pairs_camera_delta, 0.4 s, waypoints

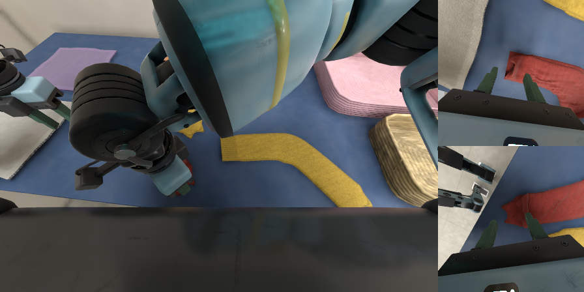R -96 71 325, 0 48 88, -67 -65 35, 60. L -414 -62 392, 0 48 88, 100 -8 4, 55. Base. Head 0 61. Camera 375, 0 -48 -88

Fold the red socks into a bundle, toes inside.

R: position x=+6 y=+0 z=+0 rotation rx=-0.1 ry=+0.1 rz=-0.1 | L: position x=+0 y=+0 z=+0 rotation rx=+0.0 ry=+0.2 rz=-0.2 | base forward=+0 left=+4 turn_left=+0.0 | head pan=-0.4 tilt=-0.1
